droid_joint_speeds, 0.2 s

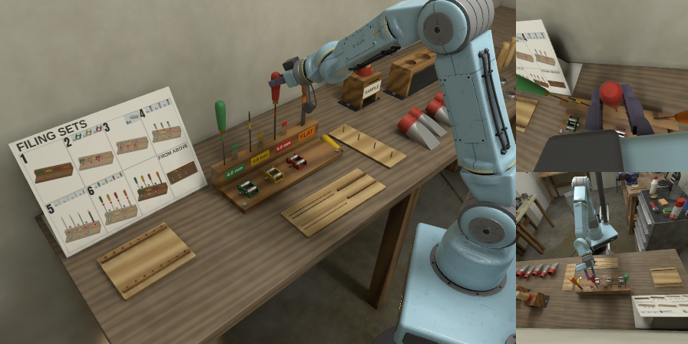R joints 12 21 -17 110 112 25 -131, 633 -213 278, 86 -13 -50, -15 -99 0, 25. Torso joints 478. Camera 260 765 819, 31 -71 -63, -92 -39 -1

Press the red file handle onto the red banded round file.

[-0.09, 0.10, -0.12, 0.08, 0.28, 0.16, -0.34, 1.00, 0.000]
